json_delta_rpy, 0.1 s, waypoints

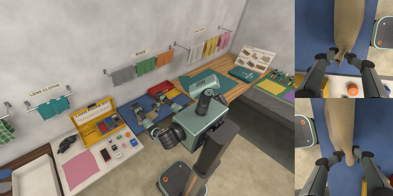R 605 -105 844, 7 13 -99, 100 -3 7, 4, tips 0 -3 145, 12 12 150, -12 23 145. L 612 99 843, 6 -15 -99, -100 1 -6, 5, tips 0 6 145, 12 -10 150, -12 -23 144. Base. Camera -237 594 2072, 59 -42 -69, -60 -80 -3

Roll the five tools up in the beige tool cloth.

{"right": {"position": {"x": 9.3, "y": -0.5, "z": 12.0}, "rotation": {"roll": 1.5, "pitch": -3.0, "yaw": 0.9}, "grip": 0.00, "thumb": {"thumb_x": 0.0, "thumb_y": 9.3, "thumb_z": -5.3}, "index": {"index_x": 0.0, "index_y": -19.0, "index_z": -7.7}, "middle": {"middle_x": 0.0, "middle_y": -0.6, "middle_z": 0.0}}, "left": {"position": {"x": 5.4, "y": -0.2, "z": 11.6}, "rotation": {"roll": -2.0, "pitch": -2.9, "yaw": 1.4}, "grip": 0.00, "thumb": {"thumb_x": 0.0, "thumb_y": -19.6, "thumb_z": -10.9}, "index": {"index_x": 0.0, "index_y": 26.2, "index_z": -13.1}, "middle": {"middle_x": 0.0, "middle_y": 4.9, "middle_z": -1.4}}, "base": {"forward": 0.0, "left": 0.2, "turn_left": 0.0}}
